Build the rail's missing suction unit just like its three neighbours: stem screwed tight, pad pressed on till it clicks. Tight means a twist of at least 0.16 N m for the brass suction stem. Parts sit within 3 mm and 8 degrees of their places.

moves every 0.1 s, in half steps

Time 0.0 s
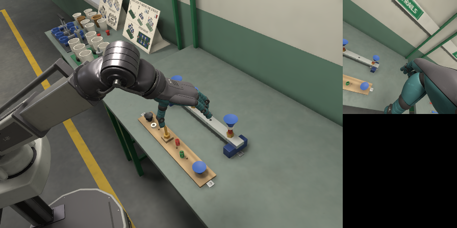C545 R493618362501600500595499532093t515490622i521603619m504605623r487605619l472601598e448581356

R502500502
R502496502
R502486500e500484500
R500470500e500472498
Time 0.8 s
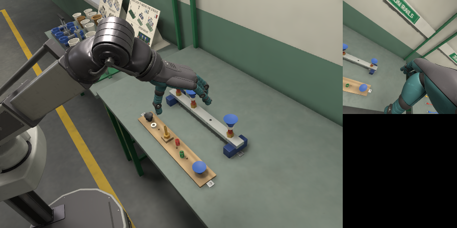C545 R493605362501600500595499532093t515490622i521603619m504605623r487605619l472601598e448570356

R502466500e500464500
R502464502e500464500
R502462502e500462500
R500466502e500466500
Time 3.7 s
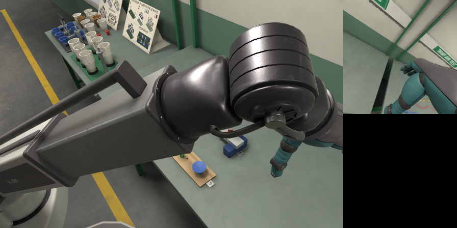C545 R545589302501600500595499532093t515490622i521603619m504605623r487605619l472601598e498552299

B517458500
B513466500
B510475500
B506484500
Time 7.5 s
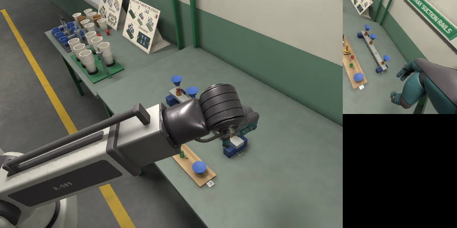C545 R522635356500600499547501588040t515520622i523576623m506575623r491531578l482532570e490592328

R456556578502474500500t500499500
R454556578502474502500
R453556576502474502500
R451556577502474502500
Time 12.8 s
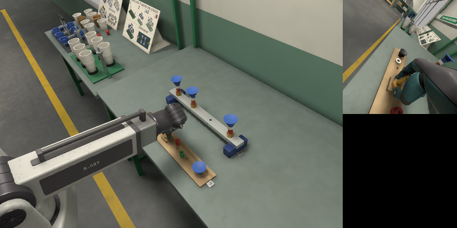C545 R470707427500600500461500592019t515531621i524566623m506565622r491530575l483531566e465652389

R502472498r500499496l501500496
R504456497t502516494i498487497r500499496l501500496
R510446498500498500500t502512496i498491498m500495499r500499496l501500496
R532452499500486500500t502507498i499495499m500499500r500499496l501500496
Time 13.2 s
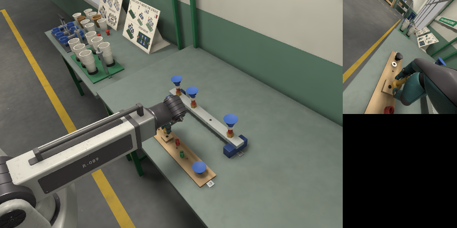C545 R471697427501600500460500591020t515530622i524564623m506564622r491529570l483530560e466645388

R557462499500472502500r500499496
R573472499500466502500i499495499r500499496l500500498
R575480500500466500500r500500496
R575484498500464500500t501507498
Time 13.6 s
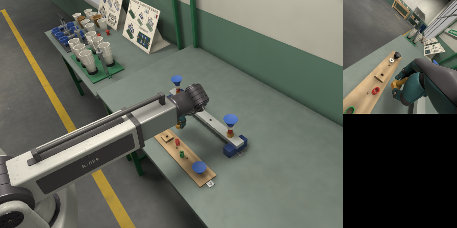C545 R486692427500600500438500578021t515529622i524564623m506565623r492528567l483530557e483640393

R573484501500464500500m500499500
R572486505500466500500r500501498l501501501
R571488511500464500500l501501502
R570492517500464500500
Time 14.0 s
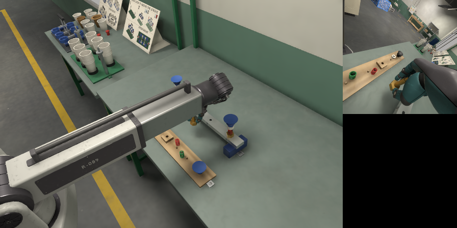C545 R502689429500600501419500558015t515532621i524562623m506564623r492529566l484531558e503638401

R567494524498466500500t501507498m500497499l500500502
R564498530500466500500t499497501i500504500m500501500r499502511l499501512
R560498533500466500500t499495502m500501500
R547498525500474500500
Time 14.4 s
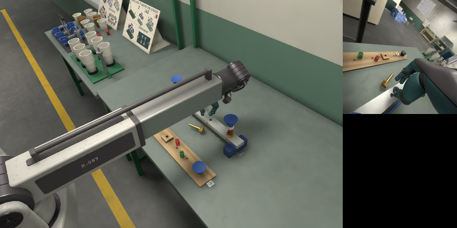C545 R515688436500600500407500536017t515532621i523564623m506564622r491531576l482532568e520638415

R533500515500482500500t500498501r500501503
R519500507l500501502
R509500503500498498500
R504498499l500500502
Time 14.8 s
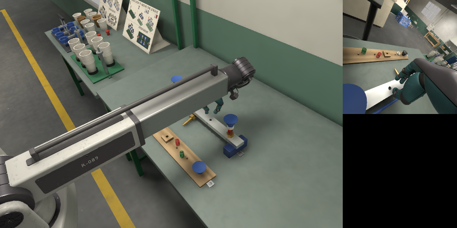C545 R518688438500600500405500530019t515531622i523564623m506564622r491532578l482532570e525638420

R502498498500500500500
Rl500500501
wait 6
Rt500499500i500502500
Rt500491502i500512501m500493496
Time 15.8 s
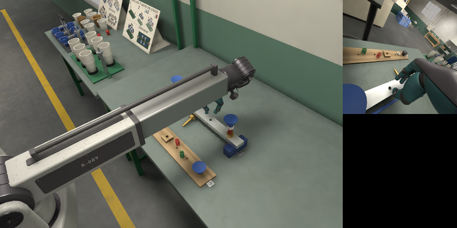C545 R518688438500600500405500530020t515530622i523565623m506564622r491532579l482532570e525638420

Rt500476503i498526500m499484488
Rt500467501i496533497m500476473
R500500498t500469498i493527495m500482472
Rt500480497m501489479
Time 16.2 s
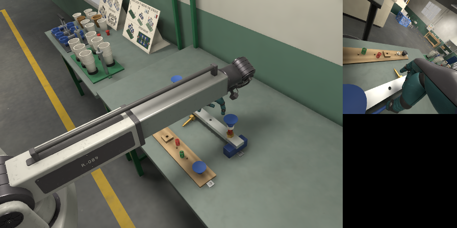C545 R518688438500600500405500530059t515496623i518600620m506540595r491532579l482532570e525638420

Ri496506498m501495489
Rm501497495
Rm500499497
R493498495502500500500t500503500i500497501
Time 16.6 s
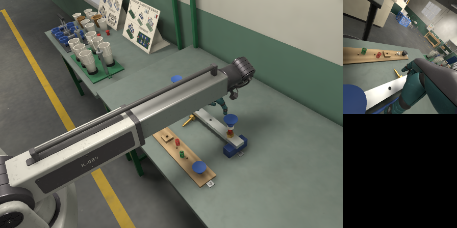C545 R518688438500600500405500530065t515490622i516603619m506536587r491532579l482532570e525638420

R476496488504502497500t500507500i500494502
R454494481505504493500t500510500i499491503
R431492477508508489500t500511500i499490503
R422496482514512484500t500511500i500489502
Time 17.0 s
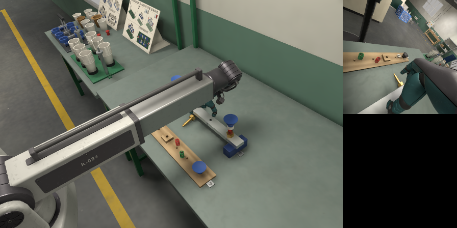C545 R506687434507600505406505535048t515502622i515592622m506536587r491532579l482532570e513636413

R422502494517514479500t500511500i500489502
R434508506517514477500t500510500i500489501
R446512515518516475500t500508500i500491501
R457516523520516474500t500506500
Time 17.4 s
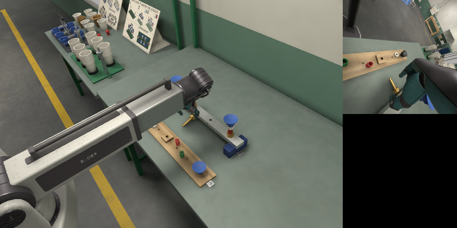C545 R493689437527595516413517547030t515513622i515580623m506536587r491532579l482532570e489635405

R468520527521516476500t500505500i500496500
R476524530519516477500t500505500i499500500
R485528531518516475500t500499500i500501500
R491530532520514474500t500500499i500500499
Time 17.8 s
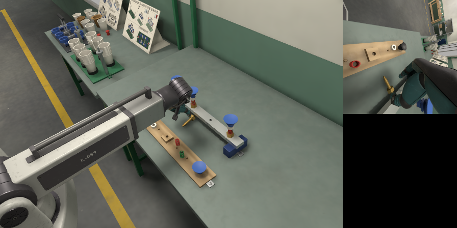C545 R489695444546585524423525559026t515517622i515579623m506537587r491532579l482532570e472640402

R497532531520514474500t500501500i500501500
R502536528520516474500i500499500
R506538525518516475500t500499500i500498500
R510538523519514477500t501508498i501488499m500499498r500499498l501500499
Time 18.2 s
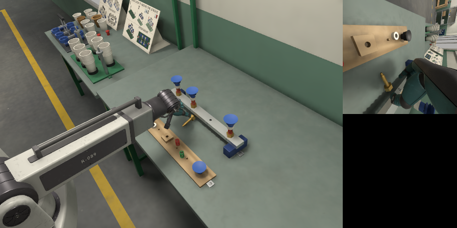C545 R490702451564571528436529572024t515518622i515577623m506537587r491532579l482532570e461650402

R513534516517512479500t500501500i500503500m500499500r500500499l501500500
R512526510512508486500i500503500m500500501l500500501
R507512505505504493500i499504500
R504504499
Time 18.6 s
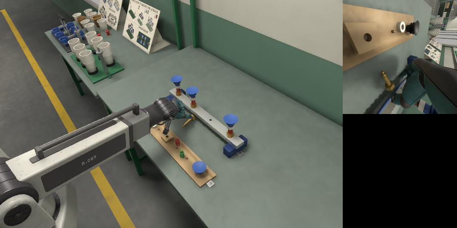C545 R492706453572563529443529577022t515519622i515577623m506536587r491532578l482532570e457657402

hold
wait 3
R504500499
hold
R502500500
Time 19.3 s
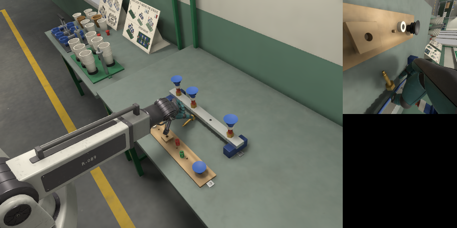C545 R492706453572563529443529577022t515519622i515576623m506536587r491532578l481532571e457658402

hold
hold
R508508501t500502500i500498500
R513518504500498500500t500505499i500496500m500500499l501500500
R515522506t500502500i500499500l501501500
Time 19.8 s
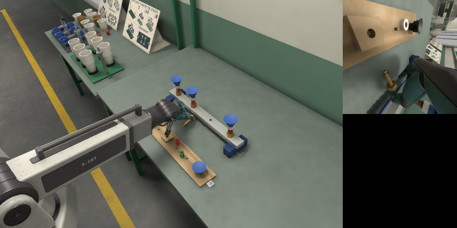C545 R493709453571563530442529576018t515522622i515574623m506536587r491532578l482532570e458659402

R517520503i500499500
R517518503i500501500
R515516504t500499500
R511510504
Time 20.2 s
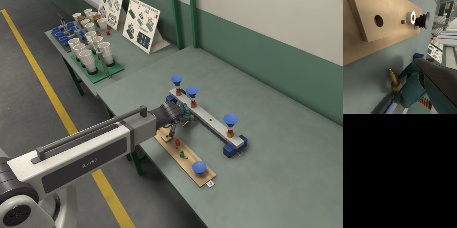C545 R496712455571563530442529576019t515521622i515574623m506536586r491532578l482532570e461663404

R509506503
hold
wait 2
R502502500t500504500i500496500
Rt500507500i500493500
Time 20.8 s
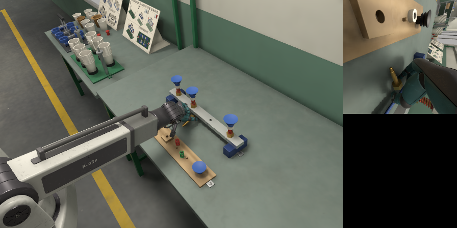C545 R497713455571563530442529576019t515521622i515574623m506536586r491532578l482532570e462664404

Rt500510500i500494500
R502502498t500504500i500494500
Rt500504500i500495499
Rt501503499i501494499
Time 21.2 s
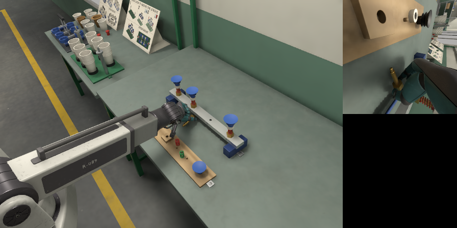C545 R497713455571563530442529576009t515528622i515567623m506536586r491532578l482532570e462664404

Rt502512496i502488498m500499497r500499496l501499498
Rt502520493i503481496m500498496l501499496
Rt502521492i503479495m500498496r500499496l502499496
Rt502522492i503478494m501498496r500499496l502499496
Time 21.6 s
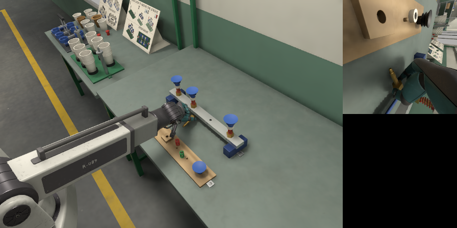C545 R497713455571563530442529576006t515529622i516564623m506535583r491531575l482531567e462664404

R500496498t502521492i503480494m501498496r500499496l502500496
R497494496t502520493i503483496m500499496r500499496l501499496
R493492493t502518494i502485496m500499496r500499496l501499496
R486490488t503521492i503482495m500499496r500499496l500499496
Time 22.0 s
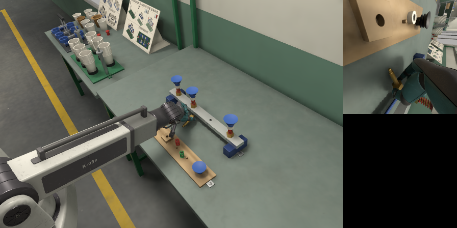C545 R496712454571563530442529576005t515529622i516564623m507533578r492530571l484530561e461663403

R479488483t502519494i502484496m500499496r500499496
R479486481t501517495i502486497m500499496r500499496
R483482480t501520493i502483496m500499496r500500496l501501499
R489482483i503481495r500500496
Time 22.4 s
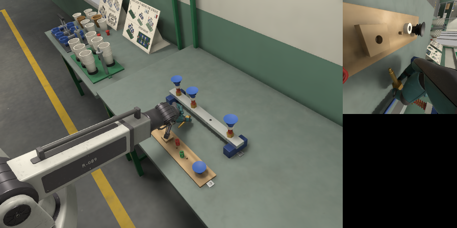C545 R491709451571563530442529576004t515529622i515564622m507532573r492529567l483530558e456660400

R496488490t501518494i502485497m500500497l500501499
Rt501515495i502488497r500500496
Rt501514496i501489498m500501498
Rt501513496i501491498
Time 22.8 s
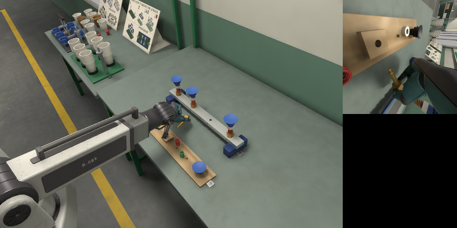C545 R490708450571563530442529576005t515528622i515564622m507532571r492529564l483531556e456659399

R504498497502502502500t501512496i501492498
R505488495508510511500t501511496
R509478491515518518500t501516495i502486497r500500499l501500501
R513476490518524521500t502521492i503479495m500500501
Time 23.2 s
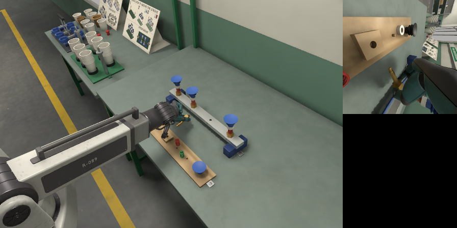C545 R491706449569567529446521582005t516530622i515566623m507533570r492529564l483531556e457658397

R512476488518524521500t502522492i504478494
R512478488518524521500m500499500
R512480488518524521500t502520493i503480495m500500499
R515482490518524521500t502519493i502481495
